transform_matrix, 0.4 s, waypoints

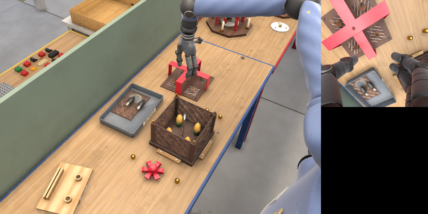R 812 -555 172, -2 4 -100, -90 44 4, 80, tips 0 -52 177, 15 50 178, -15 50 178. Base. Camera 172 504 1161, 41 -56 -72, -79 -61 2
matrix: -0.437 -0.899 -0.024 0.812 -0.899 0.436 0.040 -0.555 -0.025 0.039 -0.999 0.172; gripper: 0.080; thumb: 0.000 -0.052 0.177; index: 0.015 0.050 0.178; middle: -0.015 0.050 0.178
base: 0.000 0.000 0.000

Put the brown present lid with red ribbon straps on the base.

matrix: -0.619 -0.785 -0.003 0.843 -0.785 0.619 0.001 -0.651 0.001 0.003 -1.000 0.127; middle: -0.015 0.051 0.178
